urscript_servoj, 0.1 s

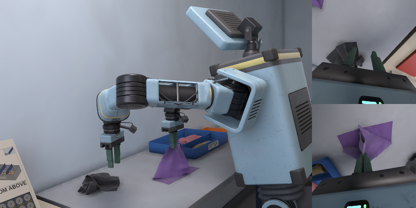R joints 98 6 -93 93 -95 87 -91, 398 50 129, 0 0 -100, 3 100 0, 2. L joints 123 61 -125 102 -84 72 -126, 452 381 134, 0 0 -100, -29 96 0, 45. Torso joints 495. Base. Camera -464 1267 534, 61 -78 -14, -79 -61 -5
servoj([1.7049, 0.1023, -1.6149, 1.6291, -1.6641, 1.5186, -1.5826]) # right
rq_move(250) # right
servoj([2.1549, 1.0733, -2.1759, 1.7847, -1.4625, 1.2527, -2.2078]) # left
rq_move(152) # left
set_torso([0.495])
set_base([0.000, 0.000, 0.0000])

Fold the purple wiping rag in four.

servoj([1.7367, 0.1110, -1.5862, 1.6151, -1.6295, 1.5467, -1.6078]) # right
rq_move(245) # right
